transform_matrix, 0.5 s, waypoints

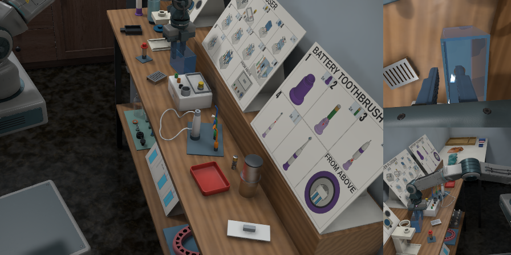R 711 -5 874, 0 -1 -100, 100 -6 0, 23. Base. Camera -163 -1330 1811, 46 63 -63, 84 -54 8
matrix: 0.061 0.998 0.003 0.711 0.998 -0.061 -0.007 -0.005 -0.007 0.004 -1.000 0.874; gripper: 0.023
base: 0.000 0.000 0.000

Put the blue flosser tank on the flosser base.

matrix: 0.061 0.998 0.004 0.711 0.998 -0.061 -0.007 -0.005 -0.007 0.004 -1.000 0.875; gripper: 0.000
